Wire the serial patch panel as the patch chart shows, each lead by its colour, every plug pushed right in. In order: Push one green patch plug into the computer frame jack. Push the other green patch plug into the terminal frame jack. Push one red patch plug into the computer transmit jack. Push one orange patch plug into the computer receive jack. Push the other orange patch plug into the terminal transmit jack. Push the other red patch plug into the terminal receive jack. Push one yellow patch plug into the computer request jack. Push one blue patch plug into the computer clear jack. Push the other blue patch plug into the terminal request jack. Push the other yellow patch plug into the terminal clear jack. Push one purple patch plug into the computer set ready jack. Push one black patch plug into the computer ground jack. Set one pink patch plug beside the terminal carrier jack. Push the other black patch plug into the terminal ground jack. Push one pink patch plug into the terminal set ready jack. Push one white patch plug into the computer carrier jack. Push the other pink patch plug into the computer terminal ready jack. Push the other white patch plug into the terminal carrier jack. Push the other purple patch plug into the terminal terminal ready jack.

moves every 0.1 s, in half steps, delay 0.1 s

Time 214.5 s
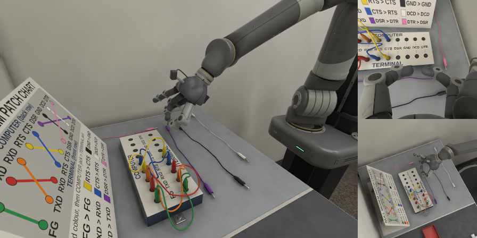C527 R492574387442579483465494594017t500479658i530624657m500519660r470622659e620472393

R496500532510460480500e448518477
R495502534514456481500e439520485
R496504536514454481500m500501500
R495504538517454480500
R495504538520454483500
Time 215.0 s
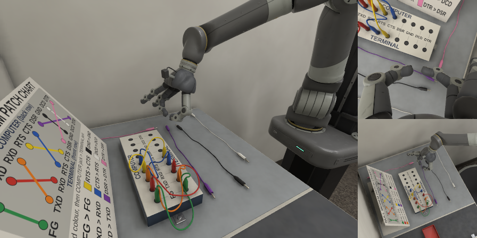C527 R491575396467591474429494570018t500478658i530624657m500520660r470622659e605477390

R496506539522452484500
R495508541522452486500t500499500
R494510542523454489500
R495514544524454490500
R494518545525454493500
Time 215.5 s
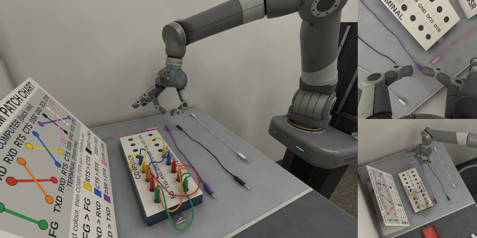C527 R490577408489598485405494530019t500478658i530624657m500520660r470623659e590483390

R495524541524456495500
R497528528518466499500e485514487
R498524513514478501500e493508485
R500514503507490500500e499504492
hold
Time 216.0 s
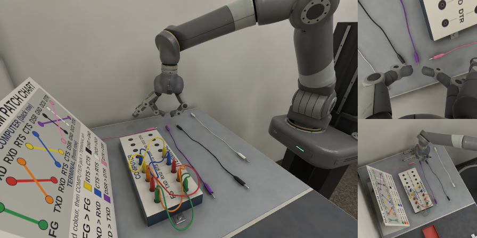C527 R489583416495600500400495498019t500478658i530624657m500520660r470623659e584487389

hold
R500518493500508500500t500499500m500501500
R501538488500516500500t500498500m500502500
R502556487500516500500
R501560488502514501500t500499500
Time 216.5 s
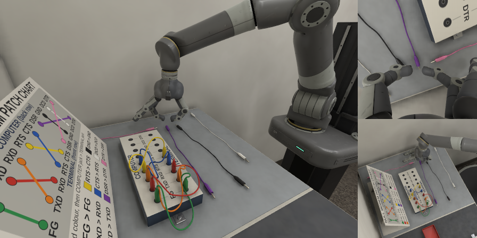C527 R490588415495600501400495503020t500477658i530624657m500521660r470623659e583489387

R500548493
R501530496
R502512501
hold
hold
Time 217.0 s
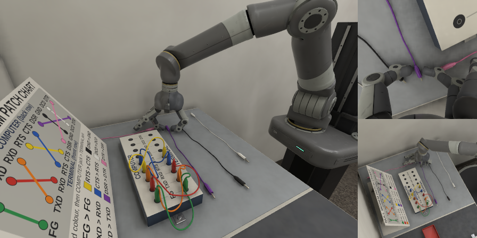C527 R490598413495600502401495509022t500477658i530624657m500522661r470623659e580492383

Rt500504500m500495499r500502498
Rt500505500
Rm500495500
Rm500495500
Rt500503500m500495500
Rt500503501m500495500
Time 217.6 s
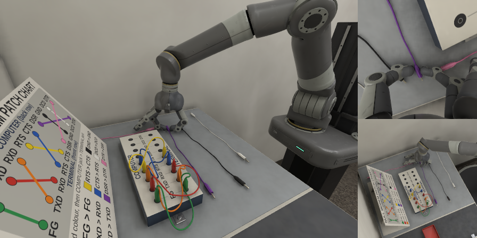C527 R490598413495600502401495509013t500481657i530624657m500517660r470622660e580492383

Rt500503500m500495500
Rt500499500m500499499
Rt500501499i500498502m500496497r500502498
Ri500494505m500496497r500499501
Rt500503499i500493506m500495498r500498502
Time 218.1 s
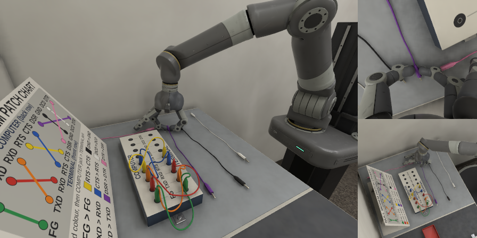C527 R490598413495600502401494509008t500482657i530624657m500513660r470621660e580492384

Ri500492506r500497502
Ri500492506r500497502
Rt500503499i500492506m500495498r500497502
Rt500504498i500492505m500493497r500493505
Ri500492505r500492506
